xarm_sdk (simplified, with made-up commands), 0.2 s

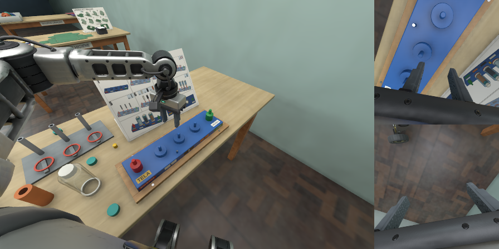R 331 -431 228, 0 1 -100, 100 9 1, 110. L 445 171 117, 0 0 -100, 26 97 0, 46. Base. Head 15 46. Camera 119 20 464, 67 18 -72, 26 -97 0
right.set_servo_cartesian([330.7, -431.1, 227.9, 179.7, -0.3, 94.9])
right.set_gripper_position(850)
left.set_servo_cartesian([444.7, 170.8, 116.9, 180.0, 0.1, 165.1])
left.set_gripper_position(353)
base.move(0.0, 0.0, 0.0)
head.move(14.8, 45.8)

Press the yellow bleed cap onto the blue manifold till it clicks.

right.set_servo_cartesian([331.4, -430.1, 228.8, 179.7, -0.2, 94.9])
left.set_servo_cartesian([444.0, 171.9, 117.3, 180.0, 0.2, 165.1])
base.move(-14.4, -0.9, 4.9)
